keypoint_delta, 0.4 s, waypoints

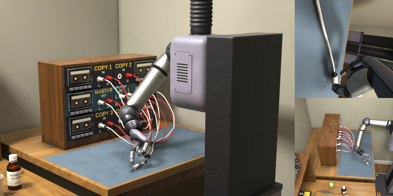R -36 511 1484, -30 73 -61, 90 0 -44, 14, tips 12 20 104, 12 58 105, 5 36 62, -8 34 56. Base. Camera 1334, 0 19 98, 100 0 0

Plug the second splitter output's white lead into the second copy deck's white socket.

R501513501504501498496501502t500500500i500500500m500500500r500500500
